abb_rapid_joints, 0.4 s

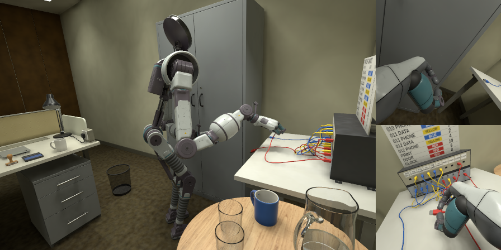R joints 7 22 11 128 -11 -73 102, 581 -465 881, 71 9 -70, 12 -99 0, 0, tips 22 45 133, 28 74 136, 9 55 80. L joints 19 21 -80 117 -64 -87 154, 345 -118 756, 68 -54 -49, -61 -79 1, 5, tips 24 -40 133, 26 -77 135, 8 -54 93. Torso joints 492. Base. Camera -305 -1346 1251, 30 92 -24, 94 -33 -7
T_ROB_R: MoveAbsJ [7.2,22.3,11.0,128.1,-11.4,-72.9,102.3], vmax, fine, tool0;
T_ROB_R: g_MoveTo 0.0;
T_ROB_R: Set_thumb [21.8,45.0,132.8];
T_ROB_R: Set_index [27.7,73.5,136.3];
T_ROB_R: Set_middle [9.0,55.1,79.5];
T_ROB_L: MoveAbsJ [19.3,21.4,-80.3,117.0,-64.5,-86.7,154.0], vmax, fine, tool0;
T_ROB_L: g_MoveTo 5.1;
T_ROB_L: Set_thumb [24.1,-40.1,133.2];
T_ROB_L: Set_index [26.4,-77.0,135.0];
T_ROB_L: Set_middle [8.4,-54.1,92.6];
Set_torso [492.3];
Set_base [0.0,0.0,0.0];

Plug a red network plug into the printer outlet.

T_ROB_R: MoveAbsJ [15.6,17.8,13.3,127.9,-24.8,-92.8,106.5], vmax, fine, tool0;
T_ROB_R: Set_thumb [26.6,64.1,122.1];
T_ROB_R: Set_index [30.6,53.5,124.9];
T_ROB_R: Set_middle [9.0,55.1,79.4];
T_ROB_L: MoveAbsJ [19.3,21.3,-80.3,116.9,-64.4,-86.7,154.0], vmax, fine, tool0;
T_ROB_L: Set_thumb [23.6,-40.2,133.3];
T_ROB_L: Set_index [25.6,-77.0,135.8];
T_ROB_L: Set_middle [8.4,-54.4,92.1];
Set_base [0.1,0.0,0.0];
